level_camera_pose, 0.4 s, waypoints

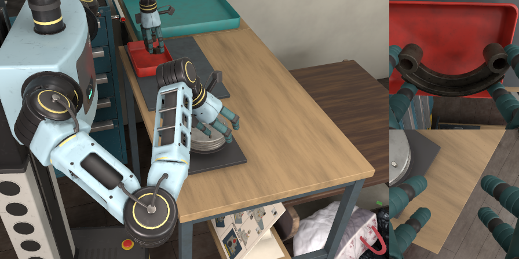R 78 685 814, 48 84 23, 73 -23 -65, 50, tips 19 -33 131, 19 33 131, -19 33 131, -19 -33 131. L -137 780 1406, 6 100 6, 31 4 -95, 93, tips 21 53 131, 19 -56 131, -19 -44 132, -19 41 133. Base. Camera 887, 1 65 76, 100 -2 0
R519671453548584523573477435050t500500500i500500500m500500500r500500500 L466695602506600506531504405093t500500500i500500500m500500500r500500500 B500500500

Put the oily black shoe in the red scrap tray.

R520671453548584523572476435050i500501500 L461698609500600500531500405078t499464497i502556492m502544490r502460490
